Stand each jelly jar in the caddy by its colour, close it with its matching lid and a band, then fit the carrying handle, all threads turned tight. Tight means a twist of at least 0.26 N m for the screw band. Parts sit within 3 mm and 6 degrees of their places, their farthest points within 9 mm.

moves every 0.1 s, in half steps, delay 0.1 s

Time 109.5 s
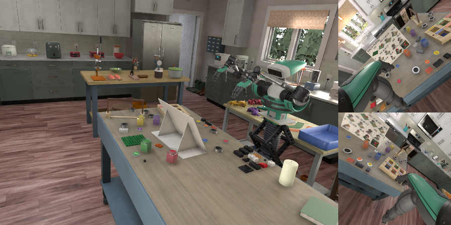C520 R626614793500600500406500466096t515488623i521606624m504606625r487607622l472604602e688607866 L637617679500600500594500534096t515512623i521394624m504394625r487393622l472396602e729597644

R500498500
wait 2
R500500494496500499500
R498500485490502499500
R499502477484502499500
R499502468478504498500
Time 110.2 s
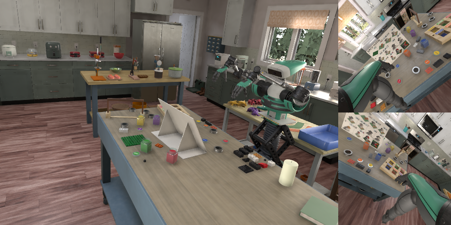C520 R626614792500600497406499466096t515488623i521606624m504606625r487607622l472604602e688607866 L637617679499600500594500534096t515512623i521394624m504394625r487393622l472396602e729596644

R499502460470506495500
R500500452462506493500
R499498446457506489500
R501492440451508488500
R502488436446512484500
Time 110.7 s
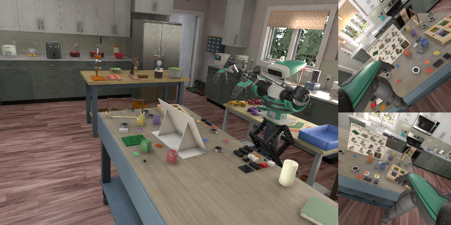C520 R626614780505595470404496471096t515488623i521606624m504606625r487607622l472604602e688609866 L637617679499600500594500534096t515512623i521394624m504394625r487393622l472396602e729596644

R503482434440512478500
R502474436433512474500
R501466440428514468500
R501456446423516463500
R499448454419516457500
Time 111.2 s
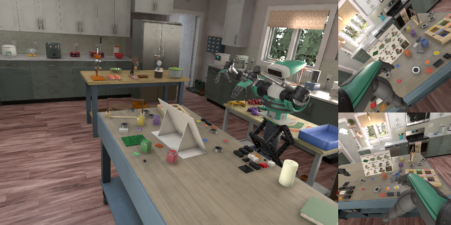C520 R627607760517558420402506484096t515488623i521606624m504606625r487607622l472604602e688613867 L637617679499600500594500534096t515512623i521394624m504394625r487393622l472396602e729596644

R493442467416516452500
R484438483411516447500
R477436500407516441500
R473438515403514434500
R467448528399510424500
